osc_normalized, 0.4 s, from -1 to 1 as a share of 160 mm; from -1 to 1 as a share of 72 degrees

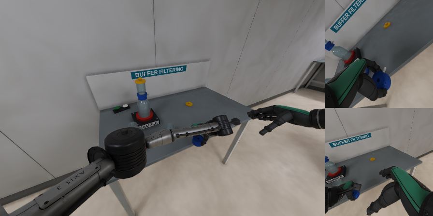R 519 -333 239, 12 70 -71, 98 -18 0, 96, tips 15 -12 123, 21 106 124, 4 106 125, -13 107 122, -28 104 102. L 562 -140 69, 1 1 -100, -90 -43 -2, 47, tips 15 -14 124, 24 -75 125, 6 -76 125, -10 -43 56, -22 -42 50. Base. Camera 149 8 533, 83 9 -55, 10 -99 -1

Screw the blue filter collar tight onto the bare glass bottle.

[0.000, 0.000, 0.000, 0.000, 0.000, 0.000, -1.00, 0.000, 0.000, 0.000, 0.000, 0.000, 0.000, 0.000, 0.000, 0.000, 0.000, 0.000, 0.000, 0.000, 0.000, 0.000, 0.000, 0.000, 0.000, 0.000, 0.000, 0.000, 0.34, 0.000, 0.000, 0.000, 0.000, 0.000, 0.000, 0.000, 0.000, 0.000, 0.000, 0.000, 0.000, 0.000, 0.000, 0.000, -0.118, 0.715, -0.154]
